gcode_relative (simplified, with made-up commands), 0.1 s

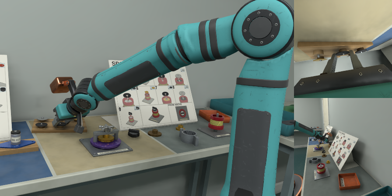R 660 347 33, 71 28 -65, -36 93 0, 40. Camera -346 477 376, 88 -42 -22, -41 -91 10

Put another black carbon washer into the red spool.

G91 G1 X0.2 Y0.1 Z5.9 A0.0 B0.0 C0.0 S0.9
